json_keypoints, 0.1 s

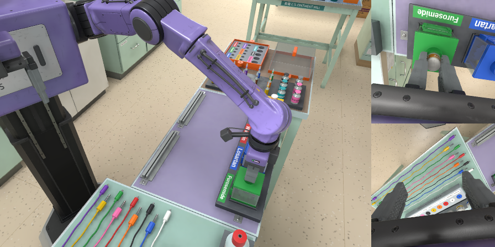R 355 -47 410, 0 0 -100, 0 100 0, 94. L 631 372 124, -1 -1 -100, -44 90 0, 22. Base. Camera 840 -46 704, -56 48 -68, 65 76 0
{"right": {"points": [355.1, -47.5, 529.7, 355.1, -104.4, 409.7, 355.2, 9.6, 409.7]}, "left": {"points": [632.7, 372.9, 243.8, 622.0, 390.7, 123.7, 640.5, 352.6, 123.9]}, "base": [0.0, 0.0, 0.000]}

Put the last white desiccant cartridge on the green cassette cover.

{"right": {"points": [355.4, -47.5, 529.6, 355.4, -104.5, 409.5, 355.5, 9.5, 409.6]}, "left": {"points": [633.0, 373.1, 242.6, 619.8, 395.7, 122.5, 643.1, 347.7, 122.7]}}
